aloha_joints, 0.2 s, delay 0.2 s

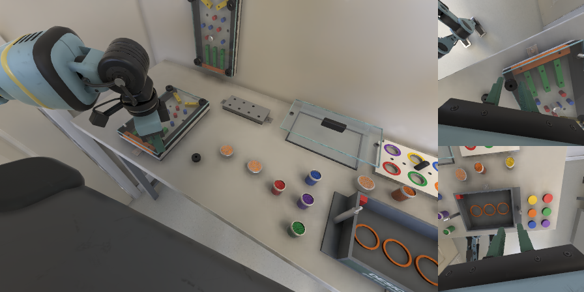R joints 131 79 -74 128 106 -107 51, 373 -366 182, 0 0 -100, 0 -100 0, 26. L joints 116 67 -83 128 -92 92 -164, 412 292 55, 0 0 -100, 70 71 0, 33. Torso joints 317. Base. Camera 210 30 429, 55 24 -80, 40 -91 0
[2.026, 1.166, -1.456, 2.233, -1.606, 1.602, -2.858, 0.30, 2.285, 1.387, -1.299, 2.229, 1.847, -1.872, 0.888, 0.24, 0.317, 0.000, 0.000, 0.000]

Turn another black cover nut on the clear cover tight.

[2.009, 1.166, -1.430, 2.237, -1.605, 1.614, -2.396, 0.30, 2.286, 1.387, -1.299, 2.229, 1.847, -1.872, 0.888, 0.24, 0.317, 0.000, 0.000, 0.000]
